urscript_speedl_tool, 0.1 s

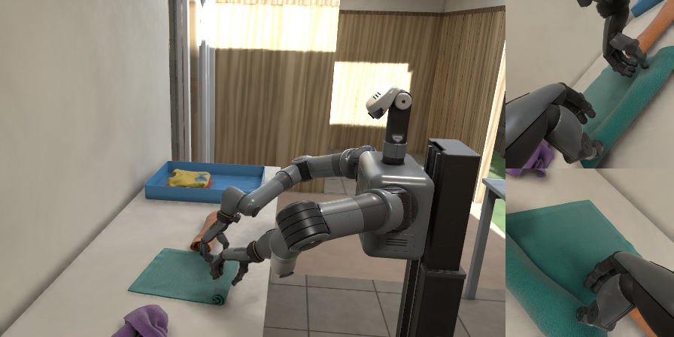R -101 772 1385, 25 97 -5, -96 24 -12, 32, tips 17 22 124, 26 71 125, 6 72 125, -15 72 121. L -58 736 1206, -30 95 4, 86 29 -41, 38, tips 16 -19 124, 26 -74 125, 6 -74 125, -15 -74 121. Base. Camera 1605, 1 30 95, 100 -3 0

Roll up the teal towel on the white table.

speedl(in_tool([0.000, 0.000, 0.000, 0.00, 0.00, 0.00]), a=5) # right
rq_move(170) # right
set_thumb([0.000, 0.000, 0.000]) # right
set_index([0.000, 0.000, 0.000]) # right
set_middle([0.000, 0.000, 0.000]) # right
set_ring([0.000, 0.000, 0.000]) # right
speedl(in_tool([0.016, 0.025, 0.061, 0.32, -0.14, -0.08]), a=5) # left
rq_move(145) # left
set_thumb([-0.001, 0.017, 0.000]) # left
set_index([0.000, -0.010, 0.000]) # left
set_middle([0.000, -0.010, 0.000]) # left
set_ring([-0.002, -0.019, 0.000]) # left
set_base([0.000, 0.000, 0.00])
